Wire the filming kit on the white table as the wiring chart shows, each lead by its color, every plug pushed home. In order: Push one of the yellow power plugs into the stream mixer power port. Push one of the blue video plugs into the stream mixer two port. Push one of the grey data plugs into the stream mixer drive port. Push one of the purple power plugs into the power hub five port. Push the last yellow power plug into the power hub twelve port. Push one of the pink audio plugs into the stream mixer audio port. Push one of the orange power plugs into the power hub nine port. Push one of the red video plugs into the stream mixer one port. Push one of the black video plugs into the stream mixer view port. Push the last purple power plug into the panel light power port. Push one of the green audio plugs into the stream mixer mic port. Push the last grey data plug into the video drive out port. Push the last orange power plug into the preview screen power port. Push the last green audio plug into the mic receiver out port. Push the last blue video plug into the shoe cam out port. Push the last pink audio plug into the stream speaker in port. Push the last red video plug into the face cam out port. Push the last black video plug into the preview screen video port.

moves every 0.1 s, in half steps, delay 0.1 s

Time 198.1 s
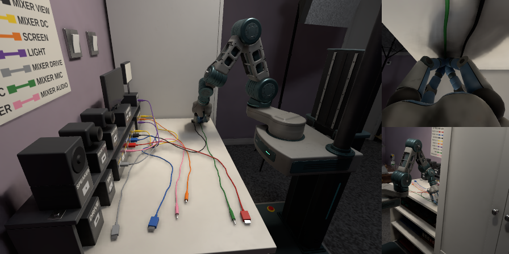C524 R514601508494583556423460550000t500490659i511500659m500508657r492500658e556489470

R500484500t500537470i450500451m500455456r547500454
R500468500t500533476i455500461m500460465r542500463
R500458500t500528481i461500470m500467473r536500472
R500470500t500522486i468500478m500474481r529500480
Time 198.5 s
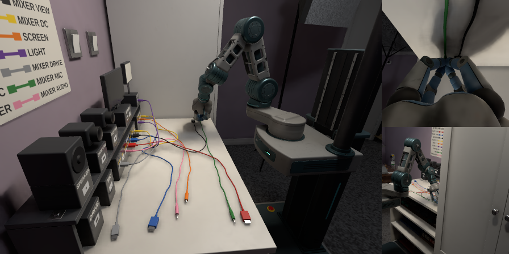C524 R514596508493583556423460550000t500490659i511500659m500508657r491500658e559488471

Rt500525484i465500474m500470478r532500476
Ri465500475r532500477
R500500500t500522487i469500479m500474482r528500481
hold
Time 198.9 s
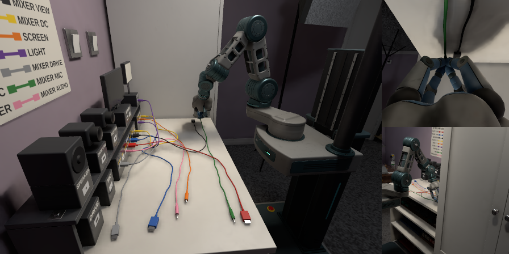C524 R514594508494583556423460550000t500489659i511500659m500508657r491500658e562487472

R494484495500496500500
R484456486498484499500
R474444475498474499500
R468450469499468497500t500523485i467500477m500472480r530500478
